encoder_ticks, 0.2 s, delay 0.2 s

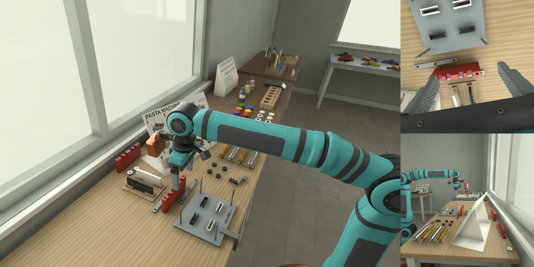R joints -5 -2 92 0 90 2, 637 51 196, 0 0 -100, -4 100 0, 96. Base. Camera 358 576 740, 34 -78 -53, -90 -43 6
1991,2029,3090,2048,3072,2076,96,0,0,2048

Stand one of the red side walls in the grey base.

2010,2050,3080,2047,3062,1747,76,0,0,2048
